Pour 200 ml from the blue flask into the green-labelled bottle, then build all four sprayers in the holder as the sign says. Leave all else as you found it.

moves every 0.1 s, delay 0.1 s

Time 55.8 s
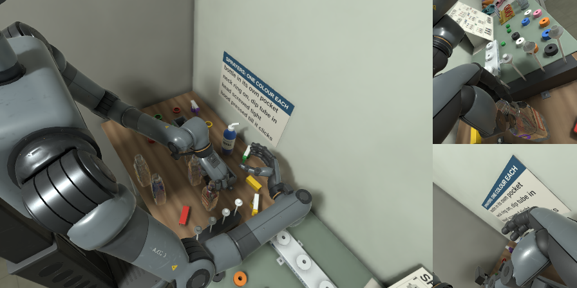C550 R540659371412504548548499588077t517500623i528594625m506594625r483594621e496642280 L509687357500600500422499562018t516470623i525436624m506434625r486440621e412648409

R493496499488491475500e504495495
R495495498486490468500e506493494
R499492496485490463500e507493493
R504487494484491460500e507492492
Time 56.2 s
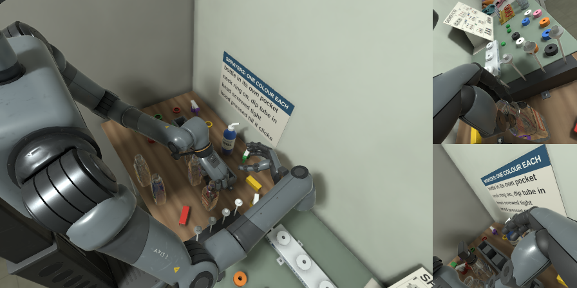C550 R538659370418548532536499593077t517500623i528594625m506594625r483594621e498640279 L509687357500600500422500562018t516470623i525436625m506434625r486440621e412648409

R508481492485492459500e507492492
R512475492487493458500e507491493
R512471492489495461500e506492494
R510467493491497465500e505493494
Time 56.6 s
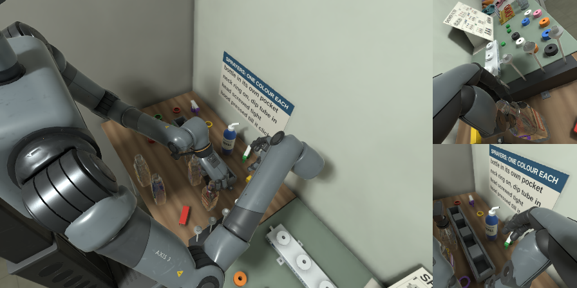C550 R543652366459591510525501597077t517500623i528594625m506594625r483594621e500636275 L509687357500600500422499562018t516470623i525436625m506434625r486440621e412648409

R508468495493498471500e505494495
R505475496496499479500e504495497
R503484497498499487500e502497498
R501493499499499494500
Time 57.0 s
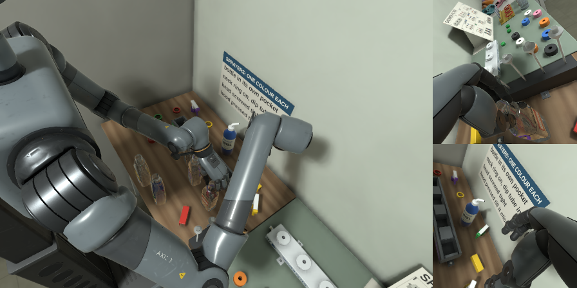C550 R547640363497600501524500597077t517500623i528594625m506594625r483594621e502634273 L509687357500600500422500562018t516470623i525436625m506434625r486440621e412648409

hold
hold
L499488500
L499475500
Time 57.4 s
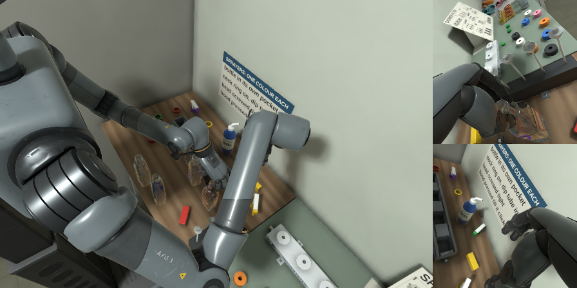C550 R547639363500600500523500597077t517500623i528594625m506594625r483594621e502633273 L509686357499600500422499562018t516470623i525436625m506434625r486440621e412648409

L500461500
L500453500
L500449500500501500500
L500447501
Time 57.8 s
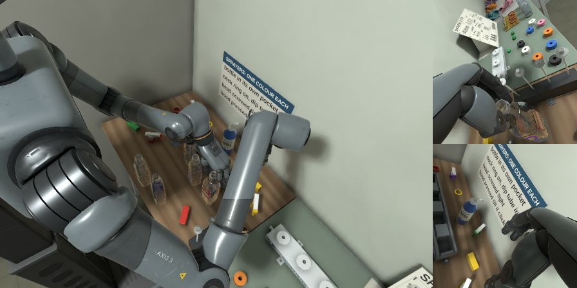C550 R547639363500600500523500597077t517500623i528594625m506594625r483594621e503633273 L509669357500600500422500562018t516470623i525436625m506434625r486440621e415646411

L499447504
L498448507500501500500e519482513
L496450514e516477521
L494452522500501501500
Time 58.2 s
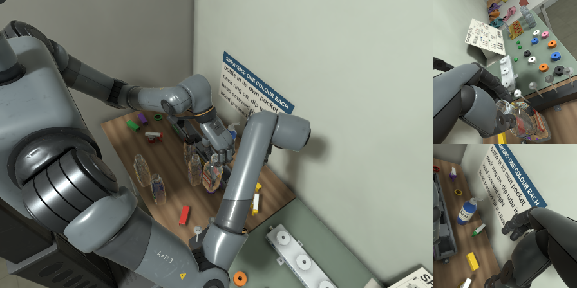C550 R548639363500600500523500597077t517500623i528594625m506594625r483594621e503633273 L509646359501600500423500564018t517470623i525436625m506434625r486440621e422640415

L492457530
L491464536500501500500
L489473543500501500500
L488481548
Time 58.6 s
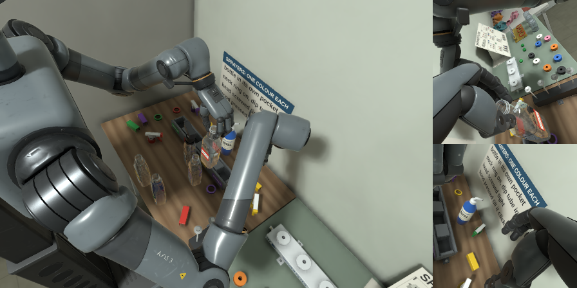C550 R548639363500600500523500597077t517500623i528594625m506594625r483594621e502633273 L505629373500600500424500565018t517470623i525436625m506434625r486440621e425633423

L487488551500501500500
L487494551
L487498551500501501500
L487502551500501501500e480500511
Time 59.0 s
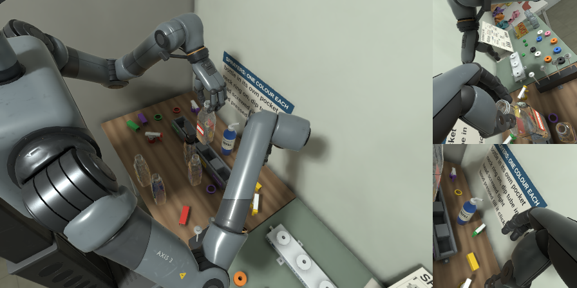C550 R547639363500600500523500597077t517500623i528594625m506594625r483594621e502633273 L500625395501600500424500565018t517470623i525436625m506434625r486440621e417631431

L487506551
L487512550500501500500
L488519547
L489526543
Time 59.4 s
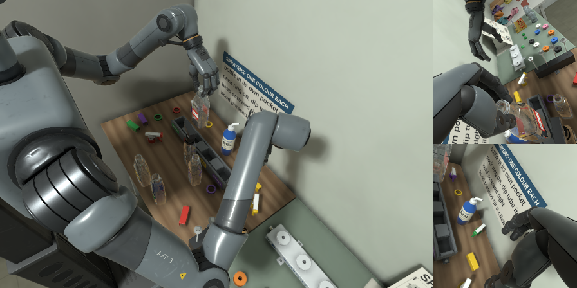C550 R547639363500600500523500597077t517500623i528594625m506594625r483594621e502633273 L494628417500600500426500567018t516470623i525436625m506434625r486440621e407631435

L491534537501501500500
L492542530
L494547522
L496550515500501500500
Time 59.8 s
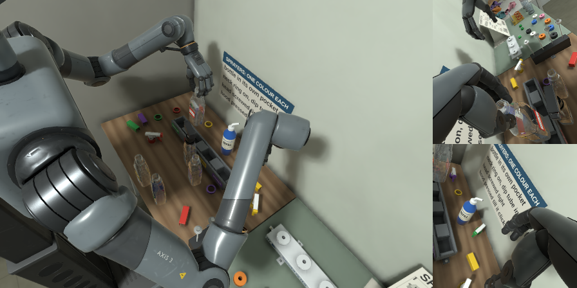C550 R547639363500600500523500597077t517500623i528594625m506594625r483594621e502633273 L490644432500600500426500568018t516470623i525436625m506434625r486440621e398634436

L498551508e490513488
L499549503
L499539500
L500528500501500500500
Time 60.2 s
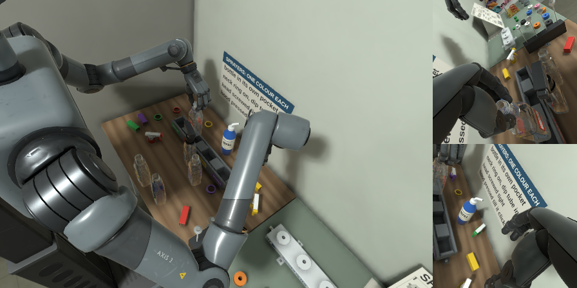C550 R547639363500600500523500597077t517500623i528594625m506594625r483594621e502633273 L490665435500600500427500568018t516470623i525436625m506434625r486440621e393639431

L500515500
Lt504483495m500507497
hold
hold
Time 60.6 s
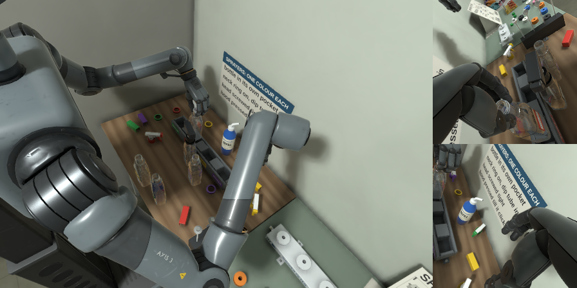C550 R547639363500600500523500597077t517500623i528594625m506594625r483594621e502633273 L490671435500600500427500568018t517470623i525436625m506434625r486440621e391640430

hold
hold
L499501500
L499503501499501499500
L499504501
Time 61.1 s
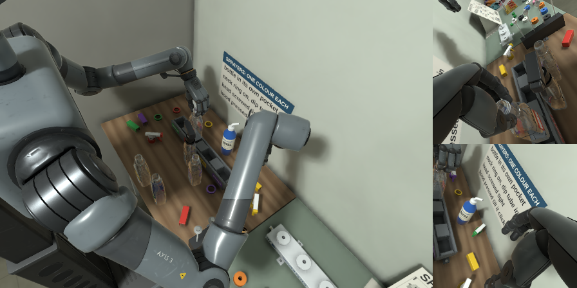C550 R547639363500600500523500597077t517500623i528594625m506594625r483594621e502633273 L489671435500600500427500568018t518470623i525436625m506435624r486440621e391640430

L499505500
L500506500
L500506500t501483494
L500505500
